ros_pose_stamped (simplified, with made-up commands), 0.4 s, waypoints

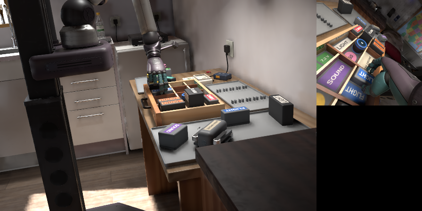R 356 139 824, -1 -1 -100, -8 -100 1, 46, tips 15 16 125, 24 77 126, 7 77 126, -10 40 63, -22 40 57. Base. Camera 68 -1181 1195, 19 93 -31, 97 -23 -10
pose: {position: {x: 0.3561, y: 0.1387, z: 0.8238}, orientation: {x: 0.999, y: -0.042, z: -0.005, w: 0.007}}
gripper: {position: 0.0460}
thumb: {thumb_x: 0.0153, thumb_y: 0.0161, thumb_z: 0.1247}
index: {index_x: 0.0240, index_y: 0.0770, index_z: 0.1257}
middle: {middle_x: 0.0065, middle_y: 0.0772, middle_z: 0.1256}
ring: {ring_x: -0.0097, ring_y: 0.0401, ring_z: 0.0633}
little: {little_x: -0.0215, little_y: 0.0396, little_z: 0.0568}
base: {forward: 0.0000, left: 0.0000, turn_left: 0.000}

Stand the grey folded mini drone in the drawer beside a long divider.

pose: {position: {x: 0.3587, y: 0.0967, z: 0.8749}, orientation: {x: 1.000, y: -0.005, z: -0.004, w: 0.004}}
gripper: {position: 0.0557}
thumb: {thumb_x: 0.0153, thumb_y: 0.0112, thumb_z: 0.1248}
index: {index_x: 0.0240, index_y: 0.0820, index_z: 0.1257}
middle: {middle_x: 0.0065, middle_y: 0.0822, middle_z: 0.1256}
ring: {ring_x: -0.0097, ring_y: 0.0401, ring_z: 0.0653}
little: {little_x: -0.0215, little_y: 0.0396, little_z: 0.0588}
base: {forward: 0.0000, left: 0.0001, turn_left: 0.000}
